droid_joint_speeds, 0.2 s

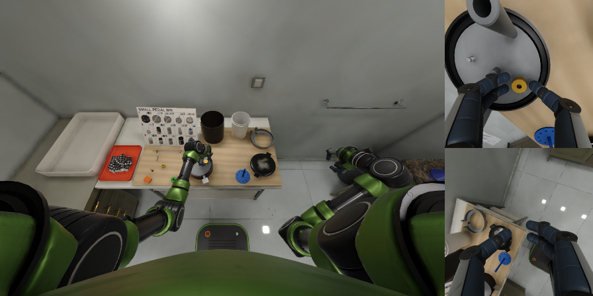R joints 55 4 130 50 -100 118, 403 -498 1216, 32 -15 -94, -87 -45 -22, 24, tips 0 -21 145, 12 20 146, -12 20 146. L joints -9 10 77 25 -60 135, 557 112 927, -5 5 -100, 69 -72 -7, 32, tips 0 25 146, 12 -23 146, -12 -24 147. Torso joints 830. Base. Head 0 58. Camera 102 -1 1822, 53 0 -85, 0 -100 0

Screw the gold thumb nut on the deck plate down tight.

[0.00, 0.00, 0.00, 0.00, 0.00, 0.00, 0.80, 0.000, 0.000, 0.000, 0.000, 0.000, 0.000, 0.000, 0.000, 0.000, -0.12, -0.04, 0.04, -0.82, 0.26, 1.45, 0.75, 0.000, 0.000, 0.000, 0.000, 0.000, 0.000, 0.000, 0.000, 0.000, 0.000, 0.000, 0.000, 0.00, 0.00, 0.00]
